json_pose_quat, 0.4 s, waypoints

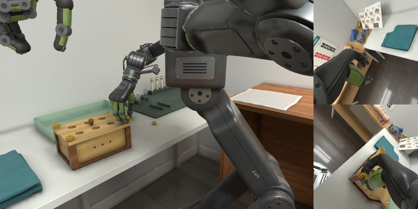R 270 24 883, -1 0 -100, 34 94 0, 16, tips 12 28 124, 23 58 125, 6 58 123, -10 42 59, -22 40 54. L 206 483 1180, 0 0 -100, -94 -35 0, 34, tips 15 -23 124, 23 -71 126, 6 -71 125, -10 -40 66, -22 -39 60. Base. Camera -26 768 1192, 22 -92 -31, -97 -22 -3
{"right": {"position": [0.270, 0.024, 0.883], "rotation": [0.003, -0.172, -0.985, 0.002], "gripper": 0.016, "thumb": [0.012, 0.028, 0.124], "index": [0.023, 0.058, 0.125], "middle": [0.006, 0.058, 0.123], "ring": [-0.010, 0.042, 0.059], "little": [-0.022, 0.040, 0.054]}, "left": {"position": [0.206, 0.483, 1.180], "rotation": [0.002, -0.822, 0.570, -0.001], "gripper": 0.034, "thumb": [0.015, -0.023, 0.124], "index": [0.023, -0.071, 0.126], "middle": [0.006, -0.071, 0.125], "ring": [-0.010, -0.040, 0.066], "little": [-0.022, -0.039, 0.060]}, "base": [0.000, 0.000, 0.000]}

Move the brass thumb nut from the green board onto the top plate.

{"right": {"position": [0.271, 0.026, 0.883], "rotation": [0.000, 0.142, -0.990, 0.002], "gripper": 0.032, "thumb": [0.015, 0.021, 0.124], "index": [0.023, 0.069, 0.126], "middle": [0.006, 0.069, 0.125], "ring": [-0.010, 0.041, 0.064], "little": [-0.022, 0.041, 0.056]}, "left": {"thumb": [0.016, -0.023, 0.124], "index": [0.024, -0.072, 0.126], "little": [-0.021, -0.039, 0.060]}}
